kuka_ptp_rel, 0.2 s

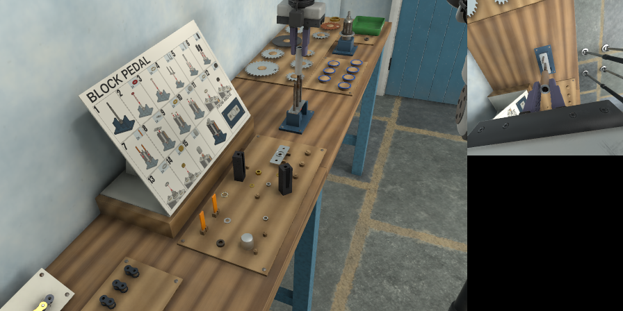R joints 85 104 -84 92 104 -95 98, 667 -327 219, 1 -1 -100, -100 -2 -1, 18. Torso joints 688. Camera 354 624 643, 39 -69 -61, -89 -45 -7

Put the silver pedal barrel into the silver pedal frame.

PTP_REL {A1 0.01, A2 -0.58, A3 -0.40, A4 0.28, A5 -0.57, A6 0.41, A7 0.12}
GRIP(13.4)
